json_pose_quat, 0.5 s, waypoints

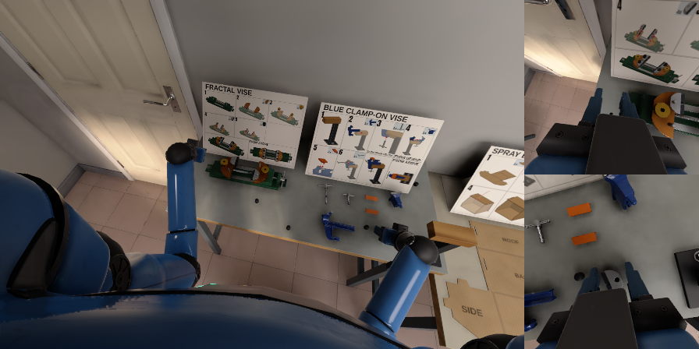R 455 -360 918, 52 -1 -86, -3 -100 0, 48. L 576 387 1028, 63 22 -74, 8 -97 -22, 34. Base. Camera 98 16 1716, 53 12 -84, 22 -97 0
{"right": {"position": [0.455, -0.360, 0.918], "rotation": [0.003, 0.963, -0.015, 0.269], "gripper": 0.048}, "left": {"position": [0.576, 0.387, 1.028], "rotation": [0.118, -0.934, -0.001, -0.338], "gripper": 0.034}, "base": [0.000, 0.000, 0.000]}

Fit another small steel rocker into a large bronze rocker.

{"right": {"position": [0.455, -0.360, 0.921], "gripper": 0.000}}
